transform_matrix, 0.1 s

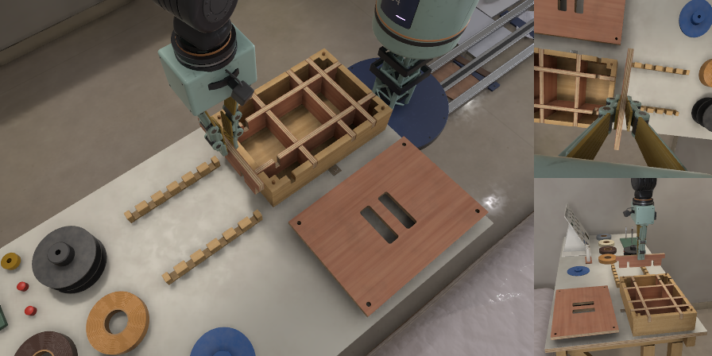R 837 190 995, 3 1 -100, 100 0 3, 11. Camera 997 595 1659, -24 -39 -89, -81 59 -4
matrix: -0.002 1.000 0.026 0.837 1.000 0.002 0.005 0.190 0.005 0.026 -1.000 0.995; gripper: 0.011

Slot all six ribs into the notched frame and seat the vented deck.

matrix: -0.002 1.000 0.001 0.787 1.000 0.002 0.001 0.181 0.001 0.001 -1.000 0.993; gripper: 0.000
